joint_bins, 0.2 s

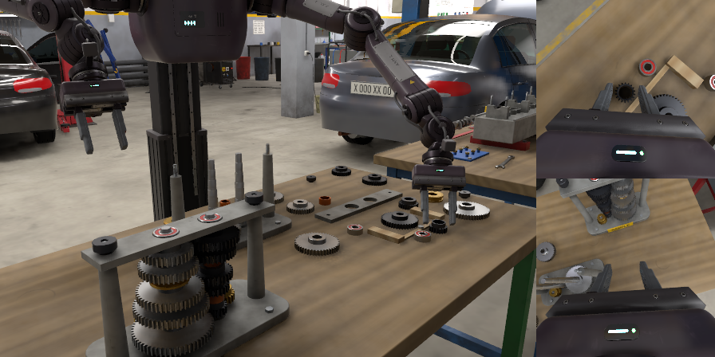R joints 78 94 -92 129 -47 -25 -66, 456 -352 244, 57 0 -82, 0 -100 0, 50. L joints 70 33 -122 41 -11 26 -97, 673 305 29, 43 -37 -83, -65 -76 0, 46. Torso joints 820. Base. Camera 1357 -560 439, -82 50 -29, 52 85 -1

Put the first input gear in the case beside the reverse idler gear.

128 128 128 128 128 128 128 116 128 127 128 127 128 128 128 13 128 128 128 128
